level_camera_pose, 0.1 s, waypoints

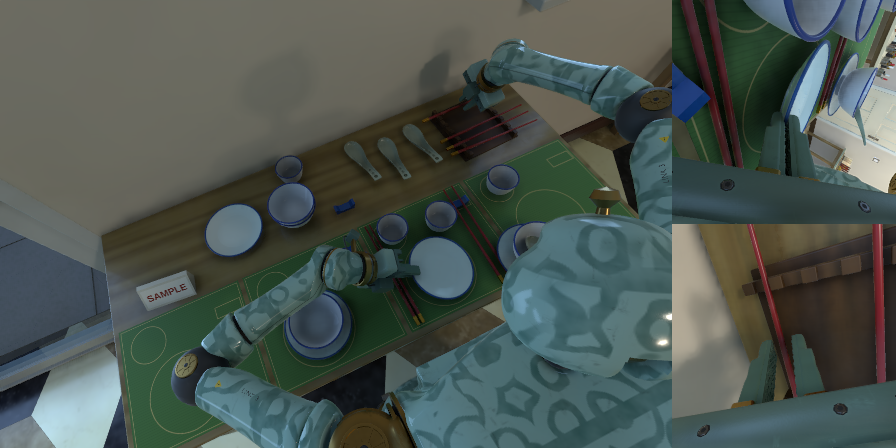R 299 746 734, -16 91 37, 38 40 -83, 17. L 104 745 244, 81 57 13, 57 -82 8, 2. Base. Camera 784, -8 89 44, 100 9 0
R575686433484591537538540417017 L526686311581557513557418508002 B500500500

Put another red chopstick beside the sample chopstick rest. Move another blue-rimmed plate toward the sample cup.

R574689434483591538538542417017 L526689311581558513557418508000
